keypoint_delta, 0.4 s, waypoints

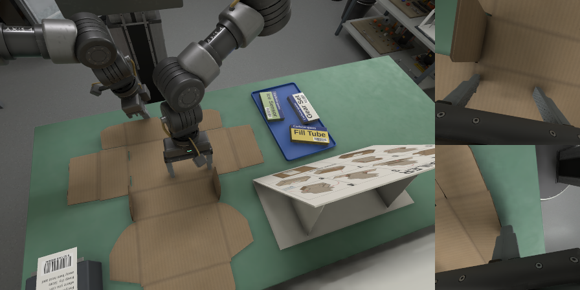R -200 594 443, 15 99 8, -24 -4 97, 0. L -50 613 269, 5 98 -21, -97 0 -25, 96. Base. Camera 629, 4 87 49, 100 -4 0

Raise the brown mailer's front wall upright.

R507466474505499484506502484 L500516499497500505497500503 B500500500
